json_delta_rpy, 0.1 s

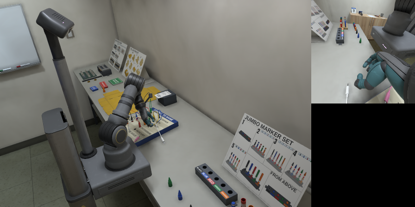R 344 239 149, 50 -23 -84, -60 -79 -14, 13, tips 14 22 91, 14 57 92, 5 37 62. Base. Camera -123 -1073 981, 32 84 -45, 90 -42 -14

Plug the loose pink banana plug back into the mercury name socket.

{"arm": {"position": {"x": -11.7, "y": 3.9, "z": -2.9}, "rotation": {"roll": -1.5, "pitch": -0.6, "yaw": 8.7}}}
